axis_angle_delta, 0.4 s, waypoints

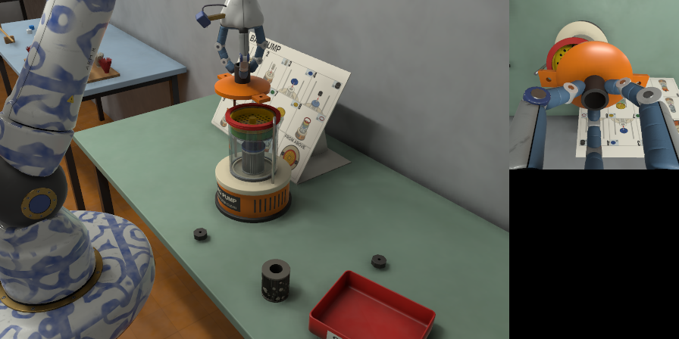R 514 209 319, 1 1 -100, 37 93 1, 28, tips 0 -21 146, 20 11 146, -19 11 146. Base. Camera 85 -644 665, 40 75 -53, 88 -47 0

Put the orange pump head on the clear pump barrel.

position: 0.8 -3.7 -1.4; rotation: -0.80 0.01 0.59 0.8; gripper: 1.4; thumb: 0.0 1.2 -0.5; index: -1.6 -1.0 -0.8; middle: 1.6 -0.9 -0.8
base: 0.0 0.0 0.0
